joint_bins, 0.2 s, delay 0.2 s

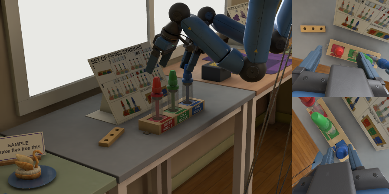R joints -40 12 106 12 -95 -23, 433 139 1054, 17 41 -90, 92 -40 -1, 39. L joints 26 -2 136 9 -109 -15, 429 352 1109, 44 5 -90, 12 -99 0, 94. Torso joints 816. Base. Camera -553 1668 1554, 59 -74 -33, -79 -61 -3

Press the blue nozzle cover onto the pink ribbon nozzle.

128 128 127 128 128 128 131 128 128 128 128 128 128 254 128 128 128 128
